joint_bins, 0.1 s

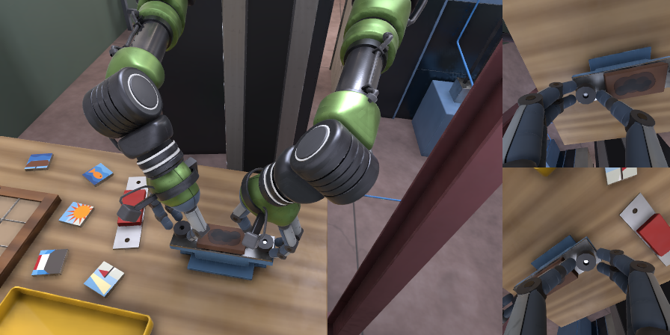R joints 5 -4 92 34 -65 119, 477 -201 79, -1 0 -100, -68 -74 1, 30, tips 0 -24 145, 12 23 147, -12 23 146. L joints -25 23 56 40 -85 79, 511 -60 79, 1 1 -100, -50 -86 -1, 28, tips 0 23 145, 12 -22 146, -12 -22 147. Torso joints 841. Base. Camera 788 -119 558, -68 7 -73, 7 100 4

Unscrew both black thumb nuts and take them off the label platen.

122 126 130 101 140 175 62 128 127 129 128 128 128 128 128 128 126 137 112 118 117 100 60 128 128 128 128 128 128 128 127 128 128 128 128 128
